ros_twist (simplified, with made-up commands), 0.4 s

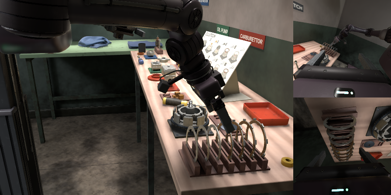R 542 -330 102, 47 0 -88, 0 100 1, 110. L 344 85 271, 27 -96 -7, -93 -28 25, 110. Base. Camera 284 -906 388, 12 93 -36, 99 -13 -1

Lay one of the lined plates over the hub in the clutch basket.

right_twist: {linear: {x: 0.005, y: 0.004, z: -0.090}, angular: {x: -0.02, y: 0.01, z: -0.02}}
right_gripper: {position: 0.110}
left_twist: {linear: {x: 0.000, y: 0.000, z: 0.000}, angular: {x: 0.00, y: 0.00, z: 0.00}}
left_gripper: {position: 0.110}
cmd_vel: {linear: {x: 0.000, y: 0.000}, angular: {z: 0.000}}
